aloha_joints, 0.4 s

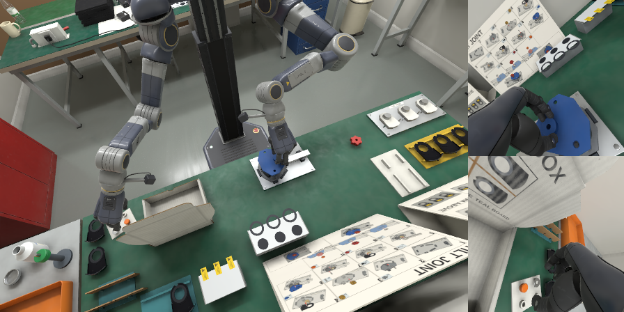R joints 51 44 -32 75 3 -78 -3, 532 -544 102, -17 -31 -94, 91 -41 -3, 32, tips 15 14 124, 15 79 125, 6 43 74, -10 40 66, -21 39 59. L joints 23 68 -91 94 33 -79 75, 522 28 92, 0 0 -100, -100 1 0, 24, tips 15 -24 124, 24 -62 126, 6 -64 124, -10 -43 56, -22 -42 51. Torso joints 581. Base. Camera 869 -184 778, -51 9 -85, 34 93 -11
[0.394, 1.193, -1.596, 1.646, 0.567, -1.379, 1.307, 0.25, 0.015, -0.024, 0.124, 0.024, -0.062, 0.126, 0.006, -0.064, 0.124, -0.010, -0.043, 0.056, -0.022, -0.042, 0.051, 0.894, 0.773, -0.553, 1.303, 0.052, -1.358, -0.051, 0.34, 0.015, 0.014, 0.124, 0.015, 0.079, 0.125, 0.006, 0.043, 0.074, -0.010, 0.040, 0.066, -0.021, 0.039, 0.059, 0.581, 0.000, 0.000, 0.000]

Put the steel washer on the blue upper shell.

[0.395, 1.194, -1.596, 1.646, 0.569, -1.378, 1.304, 0.10, 0.017, -0.039, 0.120, 0.022, -0.052, 0.122, 0.006, -0.059, 0.122, -0.010, -0.043, 0.056, -0.021, -0.042, 0.051, 0.890, 0.844, -0.503, 1.031, -0.035, -1.188, 0.071, 0.33, 0.015, 0.014, 0.124, 0.015, 0.079, 0.125, 0.006, 0.043, 0.073, -0.010, 0.040, 0.066, -0.021, 0.039, 0.059, 0.581, 0.000, 0.000, 0.000]
